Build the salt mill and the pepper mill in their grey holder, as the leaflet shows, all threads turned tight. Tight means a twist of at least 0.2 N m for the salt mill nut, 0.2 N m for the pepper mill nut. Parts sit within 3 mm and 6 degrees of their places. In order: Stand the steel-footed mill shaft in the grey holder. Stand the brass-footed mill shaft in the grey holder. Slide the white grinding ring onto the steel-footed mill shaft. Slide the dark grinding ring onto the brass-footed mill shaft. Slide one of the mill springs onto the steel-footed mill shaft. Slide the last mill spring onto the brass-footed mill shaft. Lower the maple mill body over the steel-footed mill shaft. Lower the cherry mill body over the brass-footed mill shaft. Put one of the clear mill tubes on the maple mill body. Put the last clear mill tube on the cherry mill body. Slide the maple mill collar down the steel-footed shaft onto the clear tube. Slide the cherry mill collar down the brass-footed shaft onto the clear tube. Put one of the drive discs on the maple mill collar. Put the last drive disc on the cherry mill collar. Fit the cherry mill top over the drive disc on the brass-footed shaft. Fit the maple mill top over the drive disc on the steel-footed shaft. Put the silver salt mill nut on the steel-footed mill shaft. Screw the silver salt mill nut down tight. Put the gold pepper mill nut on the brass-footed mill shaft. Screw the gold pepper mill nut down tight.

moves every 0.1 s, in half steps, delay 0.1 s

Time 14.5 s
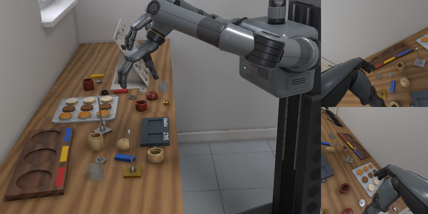C524 R471622692500600500407500463096t517487622i529606624m506607625r482607621e555618752 L474619573500600500593500536096t517513622i529394623m506393625r482393621e565584525

hold
R500494500 L500494500
R500480500e500482500 L500482500e500482500
R500464500e500464500 L500464500e500464500
R502452500e500454500 L502452500e500454500
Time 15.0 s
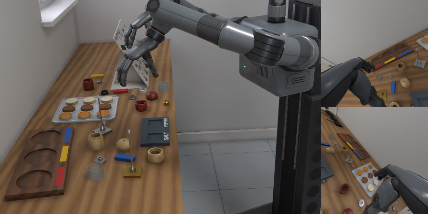C524 R470618692500600499407500463096t517487622i529606624m506607625r482607621e554614752 L474614573500600500593500536096t517513622i529394623m506393625r482393621e565580525

R502448500e498452500 L502446500e500454502
R500454500e498458500 L502454500e500458500
R500458500e500460500 L500460500e500458500
R500464500e502460500 L500466500e500460498
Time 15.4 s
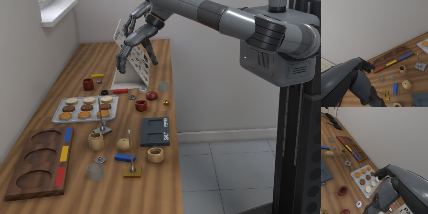C524 R471607692500600499407499463096t517487622i529606624m506607625r482607621e554605752 L474604573500600500593500536096t517513622i529394623m506393625r482393621e565571525

R500476500e504468500 L500476500e500468498
hold
hold
hold
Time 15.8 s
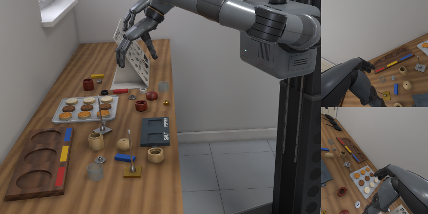C524 R471605692500600500407500463096t517487622i529606623m506607625r482607621e555601752 L475601573500600500593500536096t517513622i529394623m506393625r482393621e565567525

hold
hold
hold
L500500506504500502500
L498502514510500502500
